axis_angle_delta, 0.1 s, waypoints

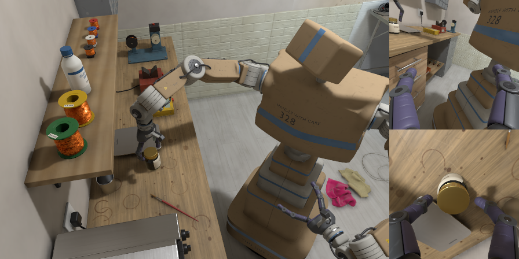R 491 -479 94, 2 -1 -100, 100 -4 2, 72, tips 0 -45 146, 0 44 147. L 348 94 79, -48 -87 -7, -86 45 26, 126, tips 0 75 146, 0 -74 147. Camera 983 125 978, -56 -42 -71, -57 82 -3

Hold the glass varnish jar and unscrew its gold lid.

right position: 0.0 0.0 -0.1; rotation: -0.31 -0.87 -0.39 0.1; gripper: 6.3; thumb: 0.0 0.5 0.0; index: 0.0 -0.8 0.0
left position: -0.1 -0.1 0.0; rotation: -0.64 -0.70 0.30 0.1
